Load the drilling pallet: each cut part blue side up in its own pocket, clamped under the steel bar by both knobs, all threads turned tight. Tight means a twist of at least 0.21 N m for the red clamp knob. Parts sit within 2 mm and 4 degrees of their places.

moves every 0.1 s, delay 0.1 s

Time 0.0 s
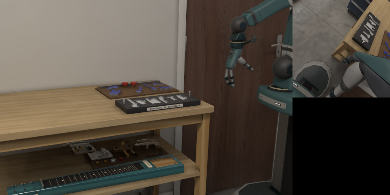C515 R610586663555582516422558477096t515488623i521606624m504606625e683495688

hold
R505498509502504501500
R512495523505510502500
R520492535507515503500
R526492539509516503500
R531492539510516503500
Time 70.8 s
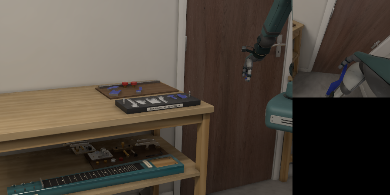C515 R623591690482598507509495599096t515484621i521577626m504613624e642478598

R500500500
R499500500 B500500501
B500500508
B500500518
B500500529
B500500538
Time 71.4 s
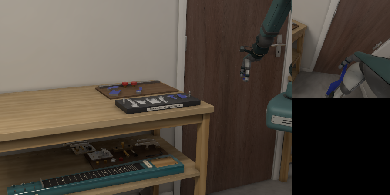C515 R617591689482598506505495600096t515484621i521577626m504613624e640478597

B500500546
R499500499 B500500554
B500500562
B500500569
B500500574
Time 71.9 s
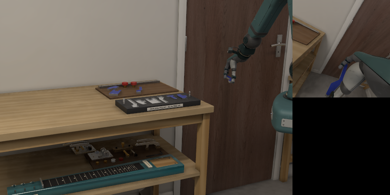C515 R594591678481598502485495599096t515484621i521577626m504613624e634478593

B500500578
B500500582
R499500500500500500500 B500500584
B500500585
B500500586
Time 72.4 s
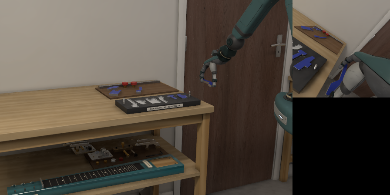C515 R564591655481598496457495590096t515484621i521577626m504613624e628478586

B500500585
B500500583
R500499500 B500500579
B500500574
B500500569
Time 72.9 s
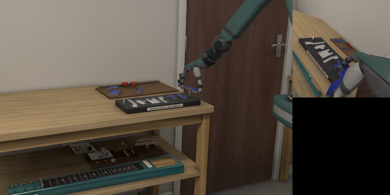C515 R542591625483598491433495574096t515484621i521577626m504613624e624478576

R500500500 B500500562
B500500555
B500500547
R500500500 B500500538
B500500529
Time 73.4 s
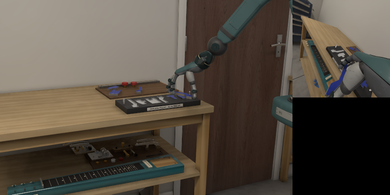C515 R533591602485598488420495560096t515484621i521577626m504613624e622478570

R501500500 B500500519
B500500510
B504500502
B512500499
R499500501 B523500499
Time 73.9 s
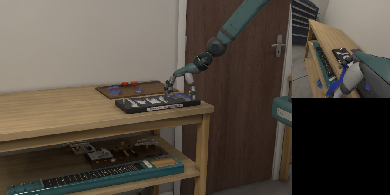C515 R531591597485598487418495557096t515484621i521577626m504613624e621478568

B534500499
B545500498
B553500498
B560500498
B565500498
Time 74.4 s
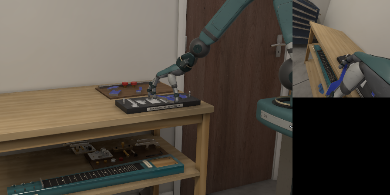C515 R509591588485598487418495557096t515484621i521577626m504613624e599478558

B570500498
Rt499509501 B571500498
B570500498
B568500497
B564500498
